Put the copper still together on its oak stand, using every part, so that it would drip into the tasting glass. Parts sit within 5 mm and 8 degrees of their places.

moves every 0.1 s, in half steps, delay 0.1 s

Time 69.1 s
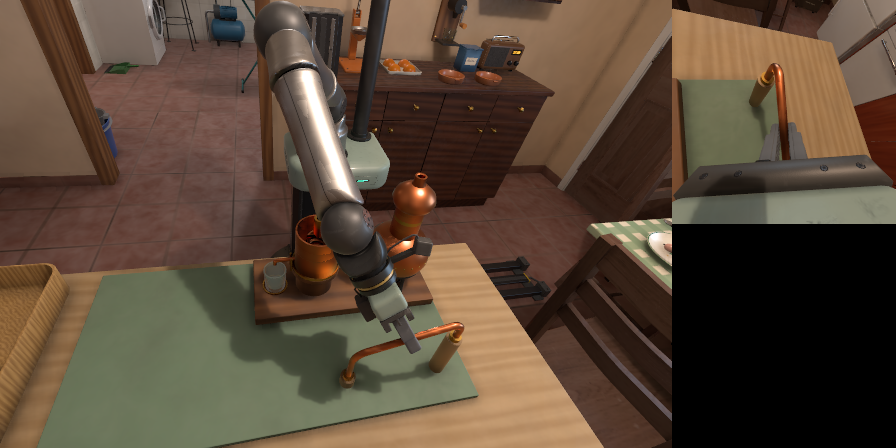C541 R546624320556575465504455411011e481537413

hold
hold
R500490500
R500478500
R500466500
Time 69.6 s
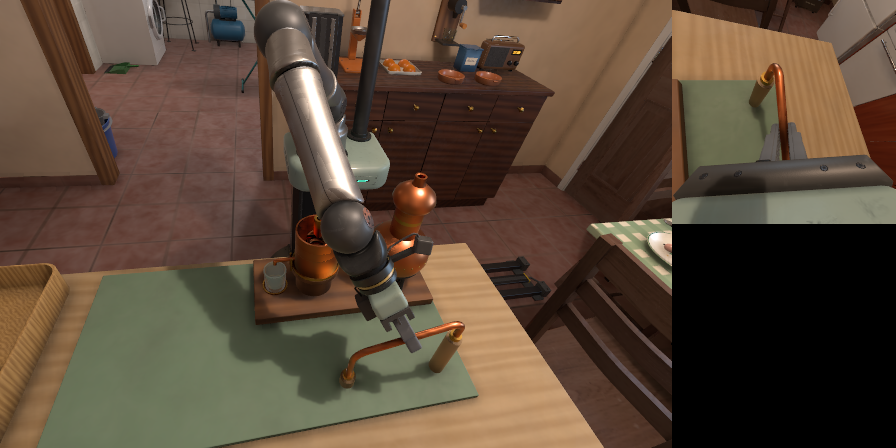C541 R546622320556575465504455411011e481536414

R499458502
R496442511
R492426525
R484420543
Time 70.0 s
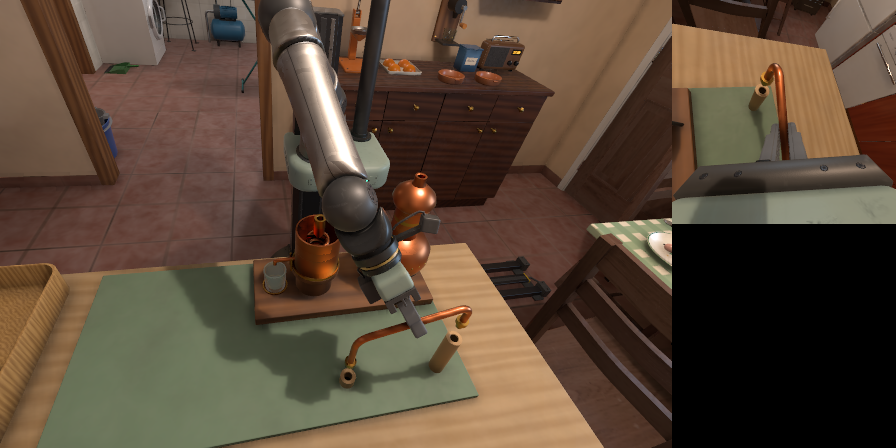C541 R545609323556575465504455411011e482528421

R479418557e486444569
R477420565
R474424570
R474426572
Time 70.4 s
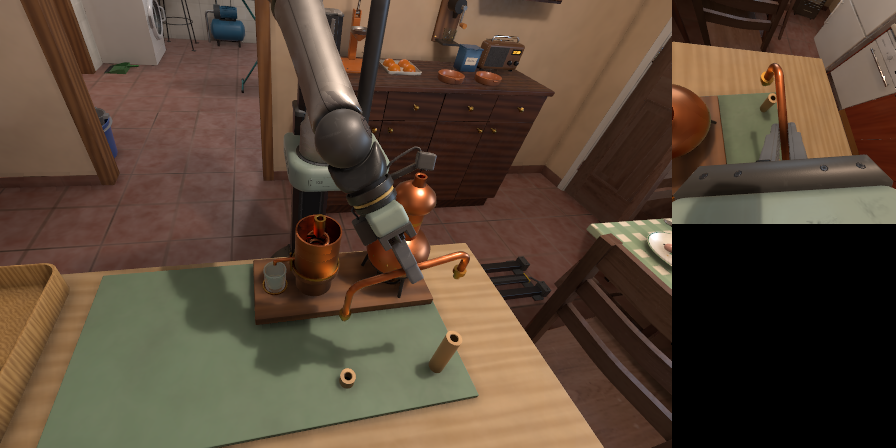C541 R540594335556575464504455411011e480518433

R473428574
R473430574
R471432577
R472436579
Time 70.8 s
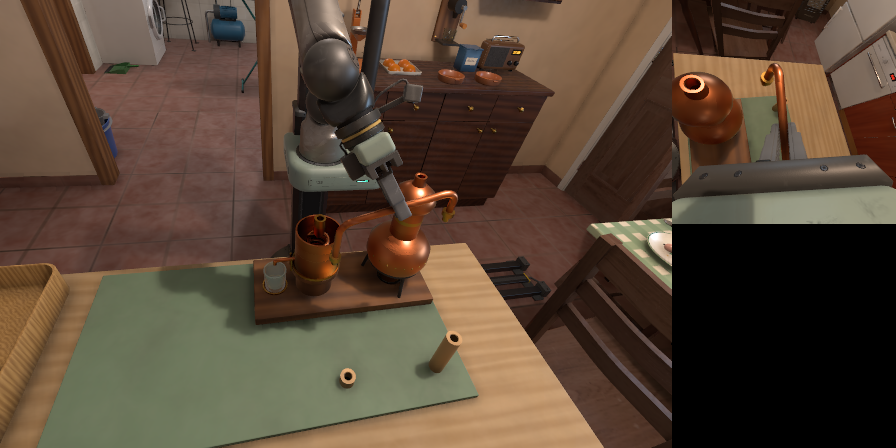C541 R534578352556575464504455411011e483506454

R472442579
R478458569
R482478554
R487502532
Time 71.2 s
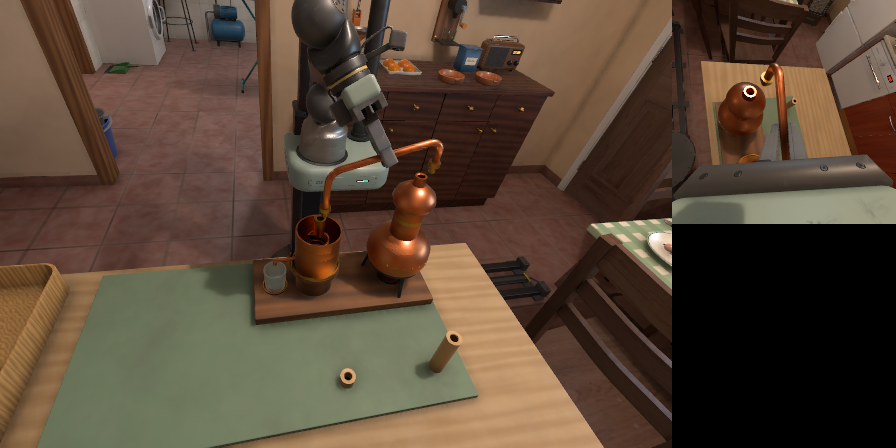C541 R529567368556575464504455411011e497499475

R492518516500498500500
hold
R499504502
R500500500
